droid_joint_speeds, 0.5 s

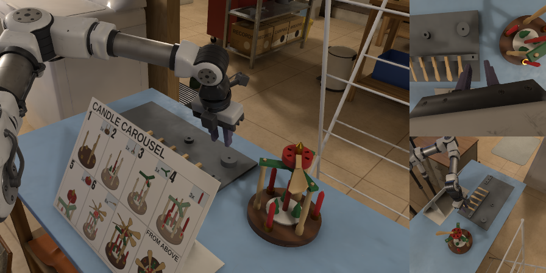R joints -56 104 91 113 94 77 -70, 761 8 187, 30 6 -95, 20 -98 0, 28. Torso joints 676. Base. Camera 199 -473 685, 60 57 -56, 71 -70 5

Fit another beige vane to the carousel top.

[-0.34, -0.19, 0.22, 0.09, 0.27, -0.30, 0.48, 0.75, 0.000, 0.000, 0.000, 0.000]
